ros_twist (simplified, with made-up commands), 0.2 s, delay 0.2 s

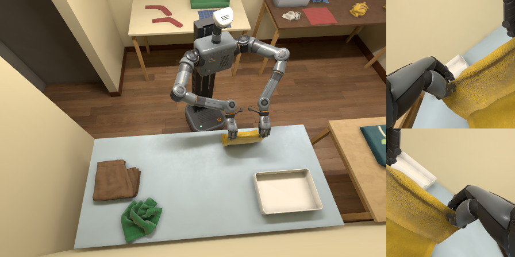R 656 -127 170, 36 -11 -93, 88 -28 38, 3, tips 16 40 122, 25 58 124, 6 61 124, -13 55 121. L 718 62 172, 36 -11 -93, -89 28 -37, 2, tips 19 -40 122, 25 -59 124, 6 -59 123, -13 -55 121. Base. Camera 1063 -585 1329, -43 17 -88, 38 93 0

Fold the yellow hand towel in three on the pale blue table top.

right_twist: {linear: {x: 0.046, y: -0.014, z: -0.047}, angular: {x: 0.00, y: 0.00, z: 0.00}}
right_gripper: {position: 0.000}
right_thumb: {thumb_x: 0.000, thumb_y: 0.000, thumb_z: 0.000}
right_index: {index_x: 0.000, index_y: 0.000, index_z: 0.000}
right_middle: {middle_x: 0.000, middle_y: 0.000, middle_z: 0.000}
right_ring: {ring_x: 0.000, ring_y: 0.000, ring_z: 0.000}
left_twist: {linear: {x: 0.044, y: -0.013, z: -0.043}, angular: {x: 0.00, y: 0.00, z: 0.00}}
left_gripper: {position: 0.000}
left_thumb: {thumb_x: 0.000, thumb_y: 0.000, thumb_z: 0.000}
left_index: {index_x: 0.000, index_y: 0.000, index_z: 0.000}
left_middle: {middle_x: 0.000, middle_y: 0.000, middle_z: 0.000}
left_ring: {ring_x: 0.000, ring_y: 0.000, ring_z: 0.000}
cmd_vel: {linear: {x: 0.000, y: 0.000}, angular: {z: 0.00}}
